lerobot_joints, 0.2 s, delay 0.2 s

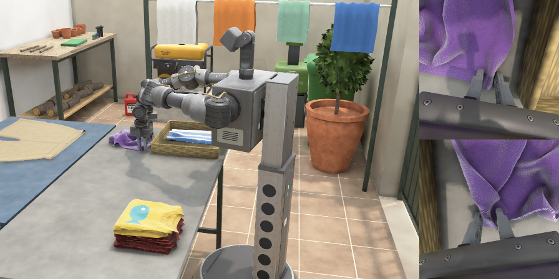R joints 91 2 -138 33 -58 41 7, 697 -218 18, 0 4 -100, 81 59 2, 26. L joints 92 -15 -124 46 -60 25 73, 614 -35 15, 3 -7 -100, -100 -8 -2, 22. Torso joints 686. Base. Camera -582 1795 923, 38 -85 -37, -91 -41 1
{"right_j1.pos": 91.3, "right_j2.pos": 1.9, "right_j3.pos": -138.3, "right_j4.pos": 33.5, "right_j5.pos": -57.8, "right_j6.pos": 41.1, "right_j7.pos": 7.2, "right_grip.pos": 24, "left_j1.pos": 92.3, "left_j2.pos": -15.2, "left_j3.pos": -124.2, "left_j4.pos": 46.2, "left_j5.pos": -60.4, "left_j6.pos": 25.1, "left_j7.pos": 72.8, "left_grip.pos": 20, "t1.pos": 686.5, "forward.pos": 0.0, "left.pos": 0.0, "turn_left.pos": 0.0}

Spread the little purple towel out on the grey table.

{"right_j1.pos": 90.7, "right_j2.pos": 1.2, "right_j3.pos": -139.7, "right_j4.pos": 31.9, "right_j5.pos": -57.3, "right_j6.pos": 42.8, "right_j7.pos": 7.1, "right_grip.pos": 10, "left_j1.pos": 91.8, "left_j2.pos": -15.7, "left_j3.pos": -124.8, "left_j4.pos": 44.9, "left_j5.pos": -60.4, "left_j6.pos": 26.1, "left_j7.pos": 72.3, "left_grip.pos": 9, "t1.pos": 686.0, "forward.pos": 0.0, "left.pos": 0.0, "turn_left.pos": 0.0}
